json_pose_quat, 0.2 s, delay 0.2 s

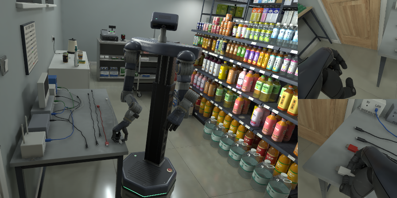R 512 14 -4, 25 28 -93, 75 -66 0, 6, tips 18 31 106, 18 60 107, 7 44 74, -10 41 66, -21 40 59. L 443 269 153, 1 -34 -94, -100 -1 -1, 12, tips 18 -28 107, 17 -67 108, 6 -43 74, -10 -40 66, -21 -39 60. Base. Camera 1456 631 752, -84 -40 -37, -47 88 10
{"right": {"position": [0.512, 0.014, -0.004], "rotation": [0.077, -0.894, -0.407, -0.173], "gripper": 0.006, "thumb": [0.018, 0.031, 0.106], "index": [0.018, 0.060, 0.107], "middle": [0.007, 0.044, 0.074], "ring": [-0.010, 0.041, 0.066], "little": [-0.021, 0.040, 0.059]}, "left": {"position": [0.443, 0.269, 0.153], "rotation": [0.120, 0.698, -0.695, 0.125], "gripper": 0.012, "thumb": [0.018, -0.028, 0.107], "index": [0.017, -0.067, 0.108], "middle": [0.006, -0.043, 0.074], "ring": [-0.010, -0.040, 0.066], "little": [-0.021, -0.039, 0.060]}, "base": [0.000, 0.000, 0.000]}

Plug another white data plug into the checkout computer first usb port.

{"right": {"position": [0.510, 0.012, -0.012], "rotation": [0.076, -0.895, -0.406, -0.167], "gripper": 0.000, "thumb": [0.020, 0.050, 0.096], "index": [0.022, 0.043, 0.097], "middle": [0.007, 0.044, 0.070], "ring": [-0.010, 0.041, 0.062], "little": [-0.021, 0.040, 0.056]}, "left": {"position": [0.444, 0.269, 0.153], "rotation": [0.120, 0.698, -0.695, 0.124], "little": [-0.021, -0.040, 0.060]}}
